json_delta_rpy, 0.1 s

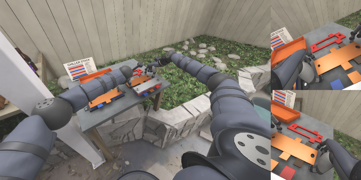R 660 -409 15, -4 29 -96, 99 16 1, 38, tips 15 10 124, 15 82 125, 6 44 63, -10 42 56, -22 41 51. L 630 -222 16, 5 -28 -96, -99 -16 -1, 39, tips 15 -10 124, 15 -82 125, 7 -45 62, -10 -43 56, -22 -42 51. Base. Camera 125 -36 468, 66 -32 -69, -43 -90 0

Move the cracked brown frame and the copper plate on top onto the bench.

{"right": {"position": {"x": 1.3, "y": 0.4, "z": 3.1}, "grip": 0.47, "thumb": {"thumb_x": 0.0, "thumb_y": -2.9, "thumb_z": 0.0}, "index": {"index_x": 0.0, "index_y": 3.7, "index_z": -0.1}, "middle": {"middle_x": 0.0, "middle_y": -1.0, "middle_z": 3.1}, "ring": {"ring_x": 0.2, "ring_y": -1.2, "ring_z": 2.3}, "little": {"little_x": -0.4, "little_y": -1.0, "little_z": 1.1}}, "left": {"position": {"x": -1.7, "y": 1.7, "z": 10.4}, "grip": 0.47, "thumb": {"thumb_x": -0.1, "thumb_y": 2.1, "thumb_z": 0.0}, "index": {"index_x": 0.0, "index_y": -3.7, "index_z": 0.0}, "middle": {"middle_x": 0.0, "middle_y": 0.2, "middle_z": 2.4}, "ring": {"ring_x": 0.2, "ring_y": 0.8, "ring_z": 2.1}, "little": {"little_x": -0.4, "little_y": 1.1, "little_z": 0.7}}}
